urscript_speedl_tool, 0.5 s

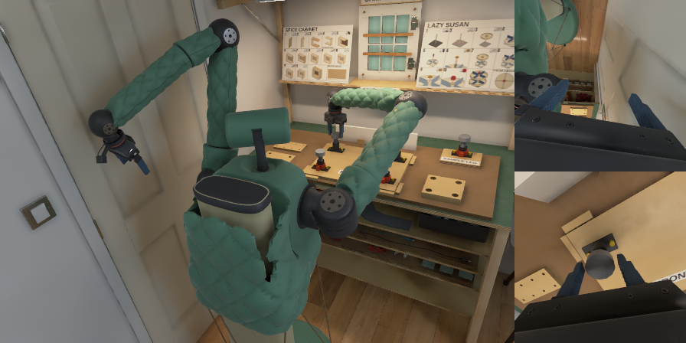R 306 857 1717, 0 100 0, 68 0 -73, 60. L -519 565 1083, 7 94 34, -81 -15 57, 110. Base. Camera 991, -7 51 86, 99 14 0

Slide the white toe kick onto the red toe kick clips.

speedl(in_tool([0.042, 0.027, -0.063, 0.00, 0.00, -0.52]), a=5) # right
rq_move(176) # right
speedl(in_tool([0.000, 0.000, 0.000, 0.00, 0.00, 0.00]), a=5) # left
rq_move(0) # left
set_base([0.000, 0.000, 0.000])
